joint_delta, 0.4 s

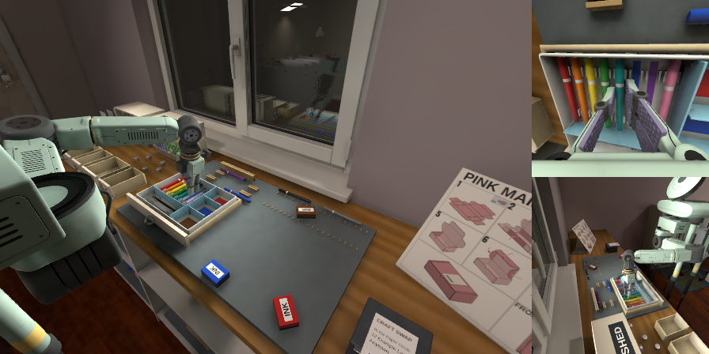R joints -85 102 94 114 91 87 -28, 623 269 47, 0 21 -98, 0 -98 -21, 16. Torso joints 584. Base. Camera 207 -396 563, 67 51 -54, 61 -79 0

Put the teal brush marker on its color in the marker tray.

R501520472500472518499499 B500500500
